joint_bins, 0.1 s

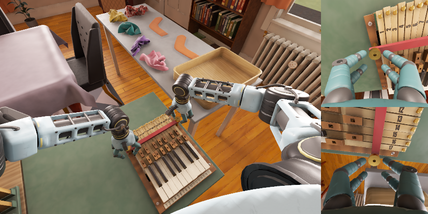R joints 47 50 -69 86 60 -76 19, 481 -303 87, 2 -7 -100, 96 28 0, 35, tips 18 -26 131, 19 26 131, -19 24 131, -19 -25 131. L joints 80 4 -119 76 -88 61 -21, 418 -15 87, -8 0 -100, -6 -100 0, 34, tips 19 26 131, 19 -25 131, -19 -25 131, -19 25 131. Torso joints 836. Base. Camera 123 -33 729, 56 -25 -79, -41 -91 0

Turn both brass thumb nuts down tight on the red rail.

131 128 125 127 131 133 84 80 128 128 128 128 128 128 128 128 128 128 128 128 129 128 127 129 129 124 174 78 128 128 128 128 128 128 128 128 128 128 128 128 127 128 128 128
